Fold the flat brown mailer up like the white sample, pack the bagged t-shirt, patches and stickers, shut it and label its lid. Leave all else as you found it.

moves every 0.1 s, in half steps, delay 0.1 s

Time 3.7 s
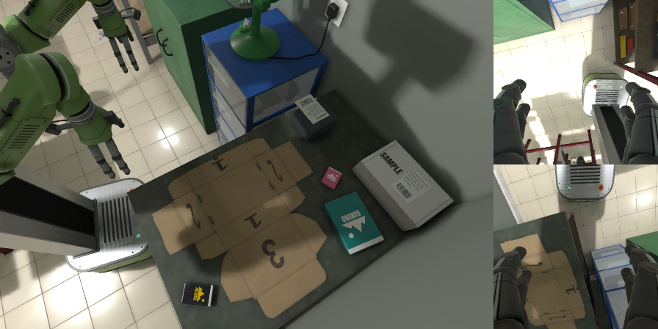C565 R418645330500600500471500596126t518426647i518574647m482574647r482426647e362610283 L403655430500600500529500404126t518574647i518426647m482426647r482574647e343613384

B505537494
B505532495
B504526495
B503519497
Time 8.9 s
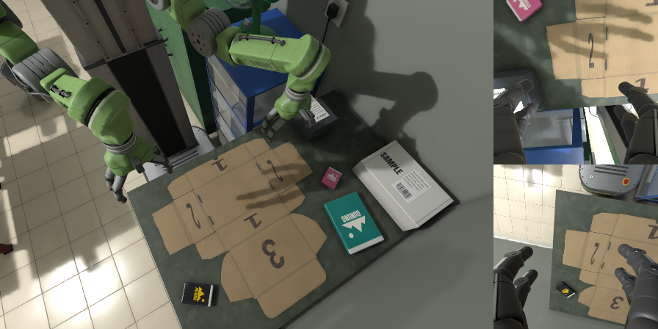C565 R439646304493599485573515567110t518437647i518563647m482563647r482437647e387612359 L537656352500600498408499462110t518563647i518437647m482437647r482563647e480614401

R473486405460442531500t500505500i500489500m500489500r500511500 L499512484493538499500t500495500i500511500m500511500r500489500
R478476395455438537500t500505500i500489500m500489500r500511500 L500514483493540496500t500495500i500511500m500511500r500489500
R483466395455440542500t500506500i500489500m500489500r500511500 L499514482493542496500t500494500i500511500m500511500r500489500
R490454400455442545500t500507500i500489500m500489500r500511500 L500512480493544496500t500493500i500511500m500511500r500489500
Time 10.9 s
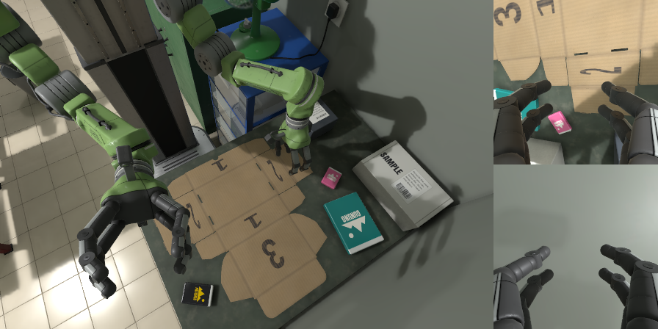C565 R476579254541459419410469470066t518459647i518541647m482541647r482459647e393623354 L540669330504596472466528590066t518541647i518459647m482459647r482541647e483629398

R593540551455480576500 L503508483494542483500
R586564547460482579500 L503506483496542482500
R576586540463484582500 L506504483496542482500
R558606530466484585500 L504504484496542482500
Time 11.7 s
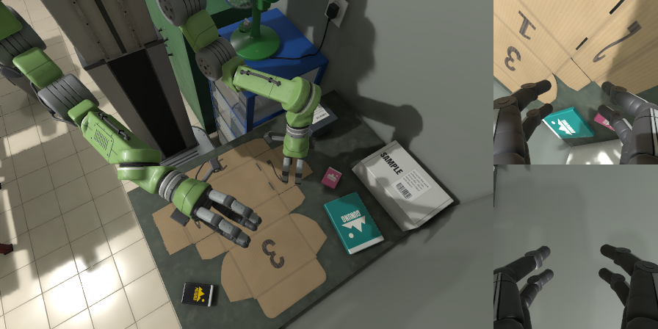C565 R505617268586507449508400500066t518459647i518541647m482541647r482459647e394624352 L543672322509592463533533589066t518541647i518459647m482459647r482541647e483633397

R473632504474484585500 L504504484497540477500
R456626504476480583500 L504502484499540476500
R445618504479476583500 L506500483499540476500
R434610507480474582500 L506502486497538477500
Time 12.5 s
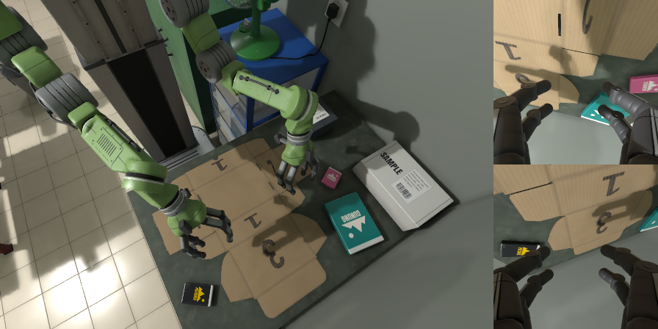C565 R483667270549577459584470544066t518459647i518541647m482541647r482459647e396621349 L546674315515588454582515555066t518541647i518459647m482459647r482541647e483635397

R450536507496480541500 L501498493499520487500
R467520504497488525500 L501498496500512492500
R489506503500496508500 Le501514499
R497500503
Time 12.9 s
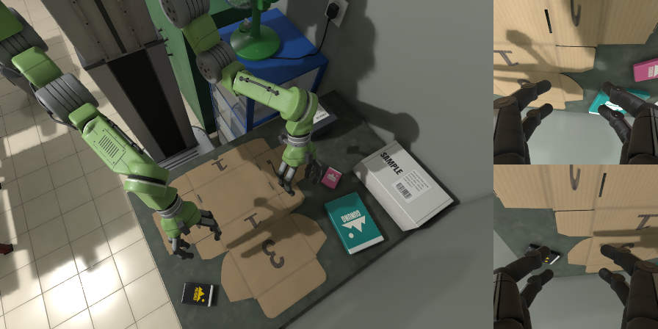C565 R475674271535586462583491555066t518459647i518541647m482541647r482459647e397620348 L547674313516586452589509545066t518541647i518459647m482459647r482541647e483635397

hold
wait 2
L496498501
R497496503 L494498503
hold
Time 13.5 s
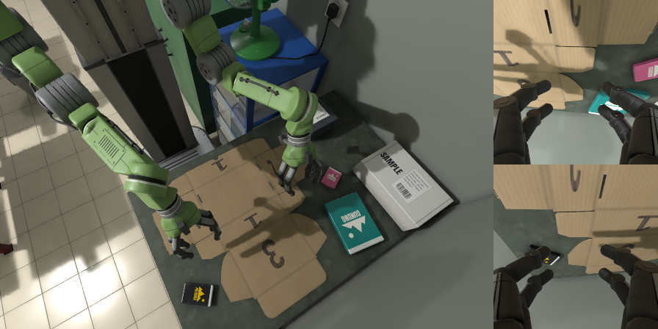C565 R475674272534586462583491555066t518459647i518541647m482541647r482459647e397620348 L547674313516586452589509545066t518541647i518459647m482459647r482541647e483636396

hold
R499500501
hold
hold
Re503522497 Le501498499
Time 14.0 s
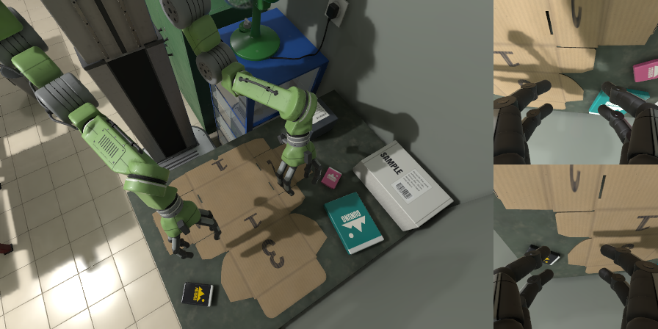C565 R475674272534586462583491555066t518459647i518541647m482541647r482459647e397620348 L547674314516586452589509545066t518541647i518459647m482459647r482541647e483636397

hold
hold
hold
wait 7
R499500501e501494499 L499500501e499494501
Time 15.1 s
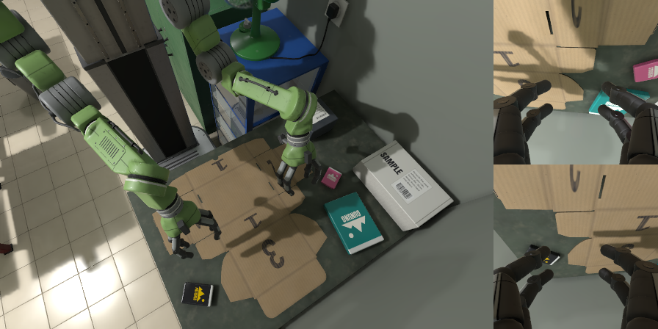C565 R475674272534586462583491555066t518459647i518541647m482541647r482459647e397623348 L547674314516586452589509545066t518541647i518459647m482459647r482541647e483636397

Re501486499 Le497486503
Re501480499 Le497478503
Re501478499 Le497474503
Re501476499 Le497472503
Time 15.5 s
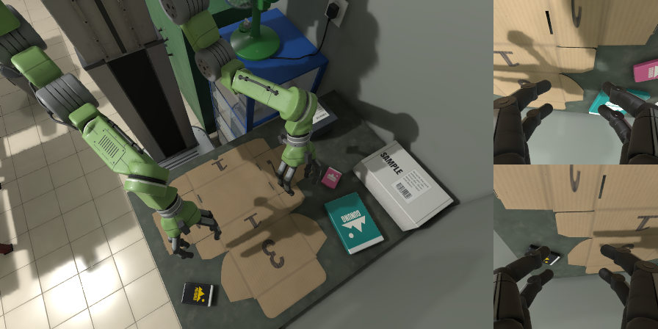C565 R475674272534586462583491555066t518459647i518541647m482541647r482459647e397620348 L547674314516586452589509545066t518541647i518459647m482459647r482541647e483633397

Re501476499 Le494472503
Re501476499 Le496472501
Re503476497 L499498501e496474501
R497498503e503478497 Le497476500
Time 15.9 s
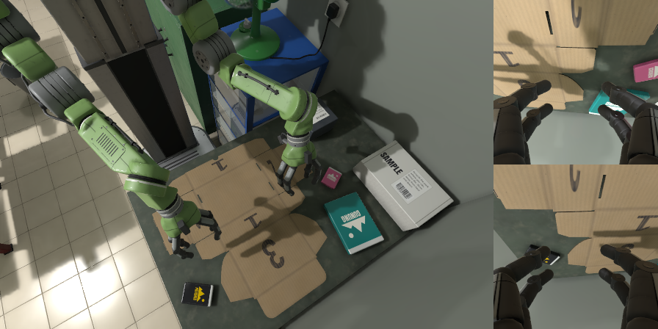C565 R475674272534586462583491555066t518459647i518541647m482541647r482459647e397615348 L547674314516587452589509545066t518541647i518459647m482459647r482541647e482627398

Re503480497 L499496501e497478500
Re503488497 Le497486500
hold
hold
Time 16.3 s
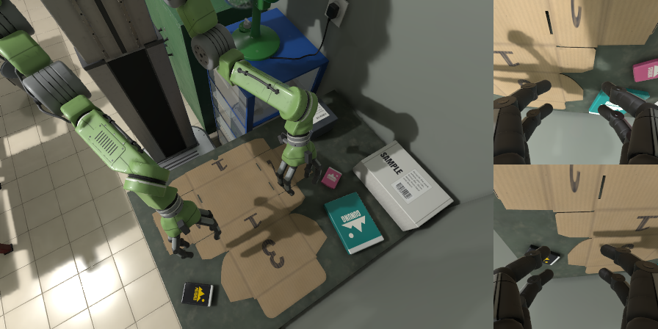C565 R475674272534586462583491555066t518459647i518541647m482541647r482459647e397611348 L547674314516586452589509545066t518541647i518459647m482459647r482541647e482623398

L497498500
hold
R497500500
R497520500 L499518501
R499546499 L500546500499500499500
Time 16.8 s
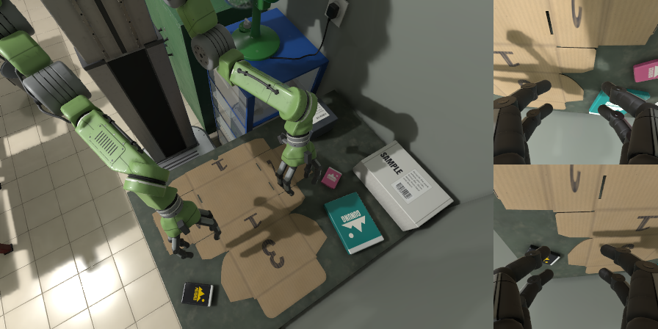C565 R475674272534586462583491555066t518459647i518541647m482541647r482459647e397611348 L547674314516586452589509545066t518541647i518459647m482459647r482541647e482623398

R499560499 L499562499
R499562499 L499560499
R497550500 L500550500
R497536500 L499538501
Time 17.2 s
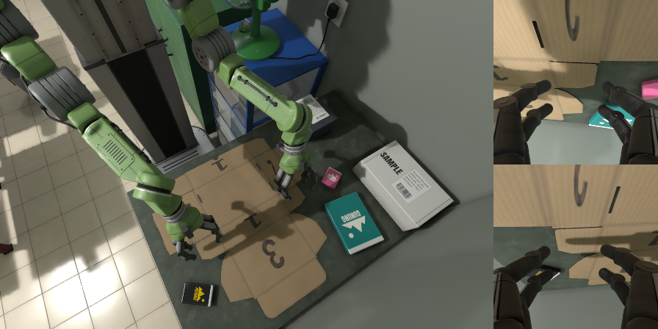C565 R475687271534586462583491555066t518459647i518541647m482541647r482459647e399614347 L547687313516586452589509545066t518541647i518459647m482459647r482541647e482624398

R497528503 L497526503
R499522501 L497522503
R497514503 L499512501
L497504500
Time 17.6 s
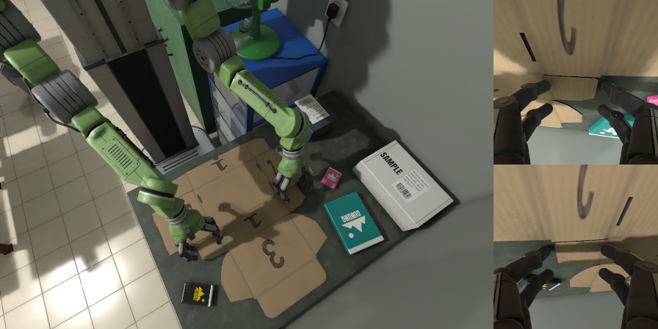C565 R475692271534586462583491555065t518459646i518541647m482541647r482459647e400615346 L547693313516586452589509545066t518541647i518459647m482459647r482541647e483625397

L497504500499500501500
hold
hold
R499504510 L490504504
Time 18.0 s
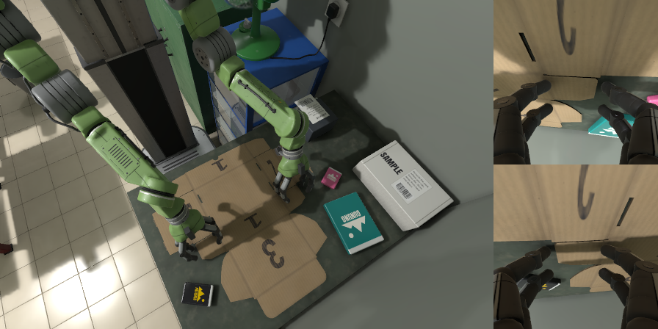C565 R475693271534586462583491555065t518460646i518541647m482541647r482459647e400615345 L547693313517586451589509546066t518541646i518459647m482459647r482541647e483625397

R499504521t501499501 L482502510
R497502537501502499500 L477502520
R494502548501504499500 L476500530499502501500t501499500
R493502555501504499500 L484500538499504501500
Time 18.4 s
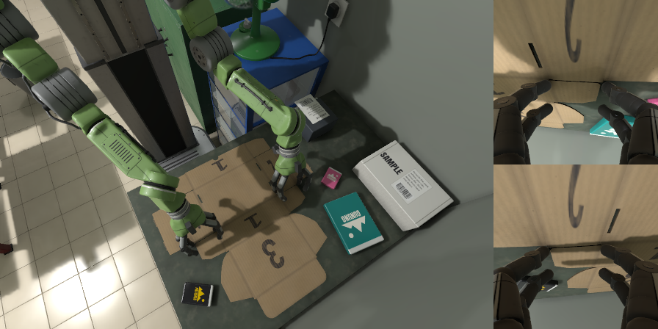C565 R475692276534586461584491554067t518457647i518541647m482541647r482459647e398615348 L544693315517586451589508545067t518542647i518459647m482459647r482541647e480625399

R490502558503506500500t501502500 L493500541500504503500t501499500
R490504558503506500500 L498502544501504501500
R491504557501506499500t501503500 L498502544500506500500
R493504558501506499500 L498502544500506500500
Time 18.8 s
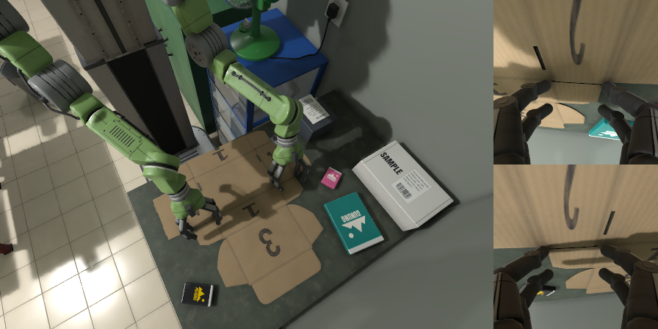C565 R473692287532586461585492551067t518457647i518541647m482541647r482459647e394616354 L543693324515586451590508542066t519541647i518459647m482459647r482541647e477627404

R491504557501506499500 L497502542501506501500
R493504547t501503499 L497502534
R493504535501504499500 L497502525499502501500
Rt500503499 L497502514
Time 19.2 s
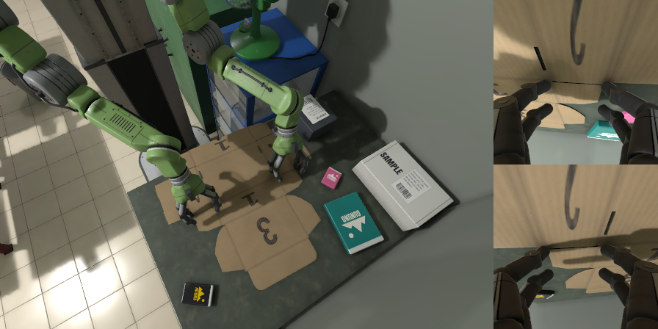C565 R472692297531586459587492549066t519459647i518541647m482541647r482459647e389617359 L543693332513586450592508539066t519541647i518459647m482459647r482541647e474627408

R497502508
L497502503501500501500
hold
Rt501501501
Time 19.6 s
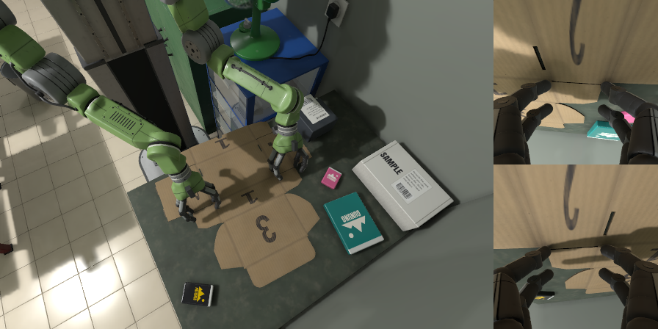C565 R472693299531586459587491548065t518460646i518541647m482541647r482459647e388617360 L543693332513586450592509538065t519540647i518459647m482459647r482541647e473627409

R496496504 L494496503501502501500t500503500i500497500m500497500r500503500
R489470517510500499500 L477472506511506503500t500510500i500492500m500492500r500508500
R477446531520500497500t500500501 L456450504523512503500t500517500i500487500m500487500r500513500
R460450551531498494500t499499500 L432456505537522503500t500518500i500483500m500483500r500517500
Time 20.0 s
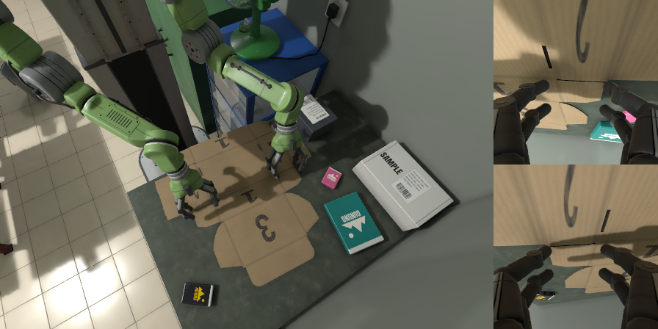C565 R471689301531588463587489547064t519461647i518541647m482541647r482459647e386616361 L540689333510589455593508536075t519546647i518455647m482455647r482545647e473627409

R446470568541498493500t499498500 L412480508547528504500t500517500i500481500m500482500r500518500
R443480576545496494500 L404494508552532504500t500516500i500481500m500481500r500519500
R443484576547496493500 L409504508551530506500t500513500i500484499m500484499r500516499
R446484576547496493500 L438526505537522503500t500509499i500491499
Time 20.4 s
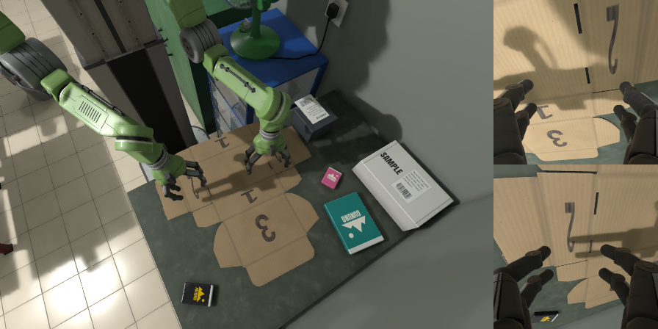C565 R460682316536593491586471543066t518459647i518541647m482541647r482459647e377611366 L521686336502599486599500517121t519569647i518432647m482432647r482568647e472625406

R446484576547496493500 L466546503520512503500t500504500
R445486578548496494500 L486544503508504503500t500501500
R446490579548496494500 L494534503
R450504575544496493500 L499528501t500499500
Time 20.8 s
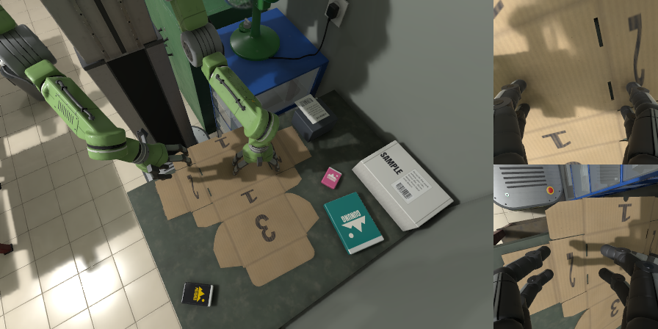C565 R449680333540589523583454532066t518459647i518541647m482541647r482459647e371608373 L515694337500600500600500510126t519575647i518426646m482426646r482574646e473624402

R459522564538496493500 L499524501
R474546542525498497500 L497520503
R493564518513498499500 Li500501501m500502501
R508566509
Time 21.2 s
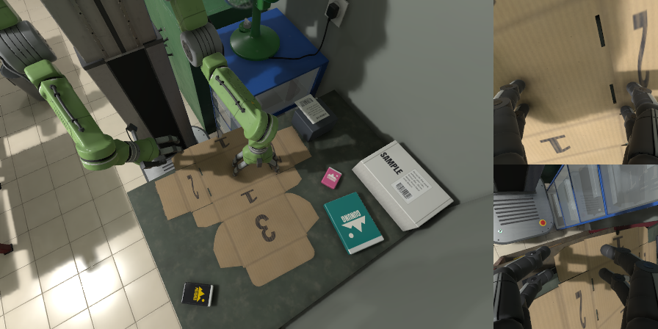C565 R441686346543580543580445522066t518459647i518541647m482541647r482459647e371608376 L515696337500600499600500510126t519575646i518425646m482425646r482574646e474625401

R518556507 Lt499498501r500499501
R527534510 L497520503
R532508513 Li500502501
R528476511 Lt499498501m500503502
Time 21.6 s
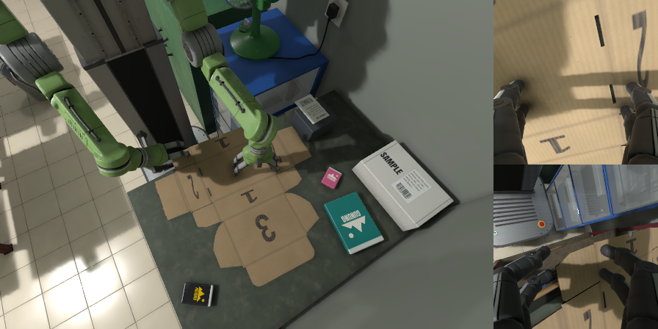C565 R446696348543579544580444522066t518459647i518541647m482541647r482459647e373612372 L515696337500600499600500510126t519575646i518425646m482425646r482574647e474625401

R518454507
R518446507
R525446509
R532452513 Lt499497501i500503501m500504501
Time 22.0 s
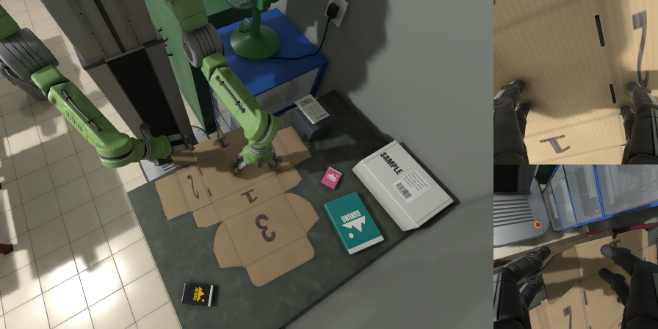C565 R450687350543579543580445522066t518459647i518541647m482541647r482457647e372610372 L515696337500600499600500510126t519575646i518425646m482425647r482574647e474625401

R541458516r500502500
R548470520r500503500 Li500503502
R552478521r500504500
R554494523
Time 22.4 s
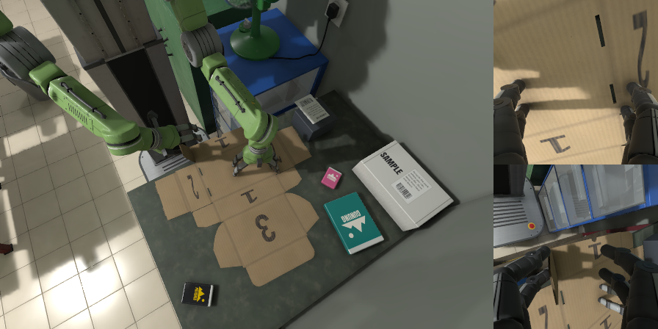C565 R459679354543579543580445522066t518459647i518541647m482541647r482457647e372608370 L515696337500600499600500510126t519575646i518425646m482425646r482574647e474625401

R554506523 Lt498496502
R552520521r500503500 Lm500504502
R547530519 Lr500498501
R537536514r500503500 Li500504501r500498500
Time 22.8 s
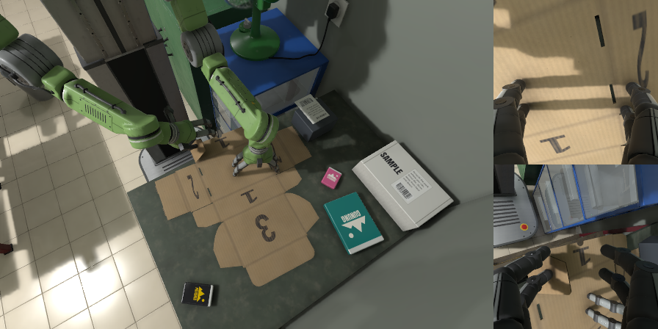C565 R470681359543579544580445522066t518459647i518541647m482541647r482459647e377610366 L515696337500600499600500510126t518575647i518425647m482425646r482574647e474625401

R527536510 L497522503500502500500m500505502
R514522506 Lt499496501
hold
Li500505502r500499501
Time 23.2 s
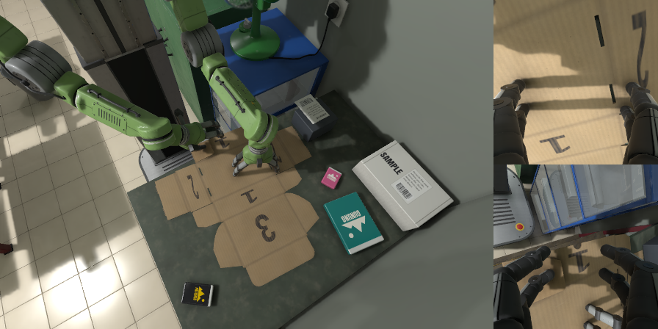C565 R474686362543579544580444522066t518459647i518541647m482541647r482461647e381612364 L515696337500600499600500510126t518574647i518425646m482425646r482574646e474625401

Rr500500499 Lm500506502
Rr500499500
Rr500498500
R504502496 Li500506502m500506502
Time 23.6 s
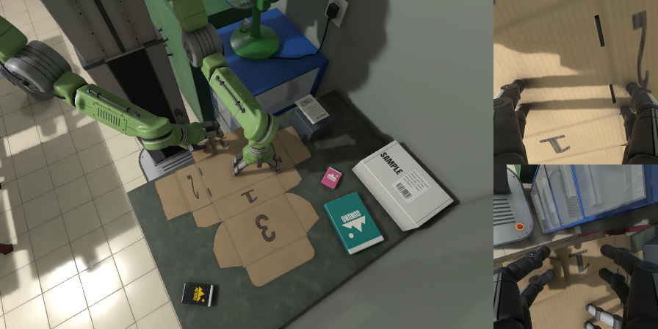C565 R474686362543579544580444522066t518459647i518541647m482541647r482462646e381612364 L515696337500600499600500510126t518575646i518425646m482425646r482574646e474625401

R506504494r500497500 Lt499495502
hold
Rr500497500 Li500506503
L497520503m500507502r500498501
